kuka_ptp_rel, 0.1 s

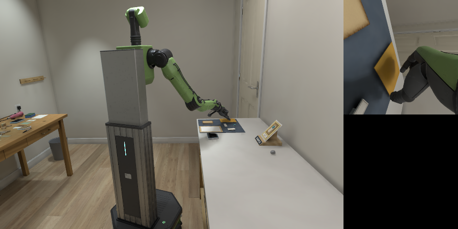R joints 11 29 67 -25 -26, 569 -490 40, 27 -69 -67, 94 33 4, 36, tips 15 12 124, 15 81 126, 6 44 74, -10 40 66. Torso joints 787. Base. Camera -1149 -761 561, 88 40 -27, 40 -92 -4

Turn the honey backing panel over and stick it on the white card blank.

PTP_REL {A1 0.02, A2 -0.18, A3 -1.90, A4 3.19, A5 1.03}
GRIP(35.6)
